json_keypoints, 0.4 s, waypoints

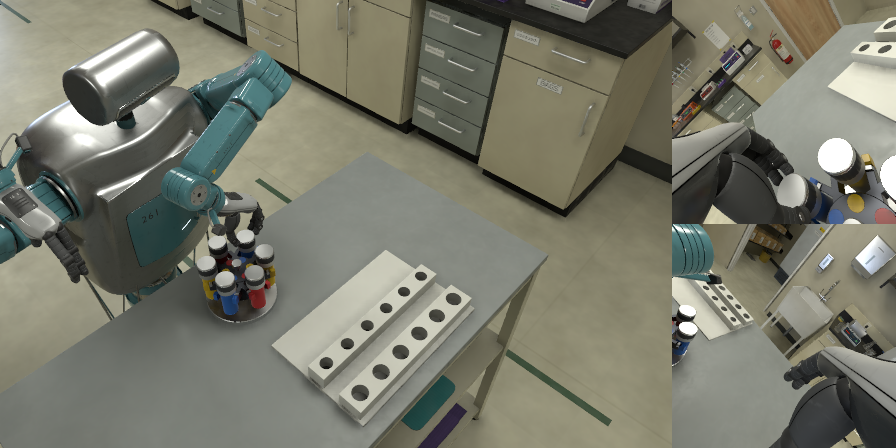R 300 -314 321, 0 0 -100, 100 -1 0, 96, tips 15 -12 123, 21 106 124, 4 106 125. L 395 23 143, -1 1 -100, -12 -99 -1, 36, tips 16 -21 124, 21 -72 126, 4 -72 125. Base. Camera 1035 -569 1016, -40 59 -70, 83 56 1
{"right": {"points": [300.4, -313.2, 441.5, 242.5, -313.1, 321.4, 358.5, -314.2, 321.5], "thumb": [15.0, -12.1, 123.1], "index": [21.2, 105.7, 124.2], "middle": [4.0, 106.3, 125.3]}, "left": {"points": [396.4, 22.2, 263.2, 391.6, -4.5, 143.0, 398.4, 51.3, 143.5], "thumb": [15.5, -21.0, 124.2], "index": [21.4, -72.3, 125.7], "middle": [3.6, -72.0, 124.9]}, "base": [0.0, 0.0, 0.000]}

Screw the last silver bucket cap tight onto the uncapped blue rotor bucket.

{"right": {"points": [299.5, -313.6, 441.8, 241.4, -313.7, 321.8, 357.4, -313.6, 321.8], "thumb": [15.0, -12.0, 123.1], "index": [21.2, 105.6, 124.3]}, "left": {"points": [395.5, 22.2, 259.6, 392.0, 4.0, 139.4, 397.5, 43.3, 139.9], "thumb": [15.3, -28.0, 123.4], "index": [20.6, -65.7, 124.7], "middle": [4.6, -69.3, 125.1]}, "base": [0.0, -0.1, 0.000]}
